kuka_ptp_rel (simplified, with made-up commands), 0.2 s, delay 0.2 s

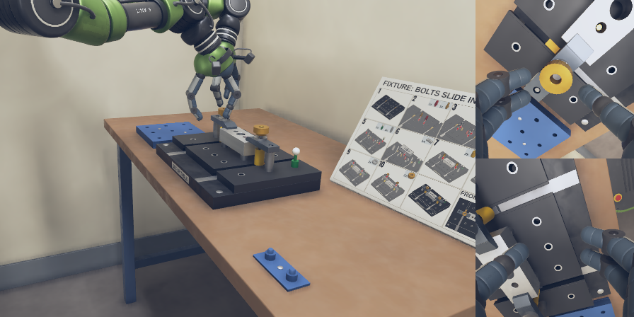R joints -29 0 95 -29 -67 -131, 478 -57 179, 1 0 -100, -96 26 -1, 48, tips 0 -33 145, 12 32 147, -12 32 147. L joints -11 27 59 24 -107 51, 586 96 180, 13 9 -99, -78 -60 -16, 44, tips 0 31 145, 12 -30 147, -12 -30 147. Torso joints 841. Base. Camera 63 -956 413, 45 83 -33, 89 -46 5

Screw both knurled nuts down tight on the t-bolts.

R: PTP_REL {A1 -0.04, A2 -0.56, A3 0.81, A4 -0.02, A5 -0.07, A6 0.01}
R: GRIP(48.6)
L: PTP_REL {A1 -0.22, A2 -0.66, A3 1.38, A4 0.04, A5 -0.43, A6 0.46}
L: GRIP(44.0)
SET_base({forward 0.9, left 0.4, turn_left -0.02})
